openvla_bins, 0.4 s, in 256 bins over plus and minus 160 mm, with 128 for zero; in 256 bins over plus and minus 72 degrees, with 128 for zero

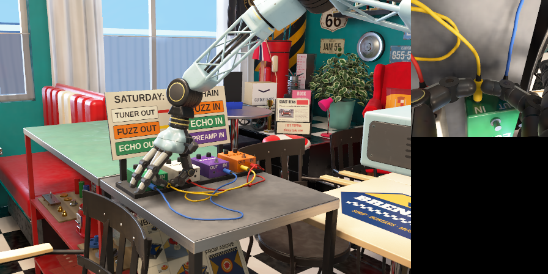R -114 145 1271, -19 98 8, -80 -11 -58, 5, tips 0 -17 157, 30 100 175, 0 12 160, -30 95 176. Camera 436, 1 -98 -21

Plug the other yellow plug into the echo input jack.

124 126 135 128 128 128 0 128 127 129 128 128 128 128 127 127 128 128 128
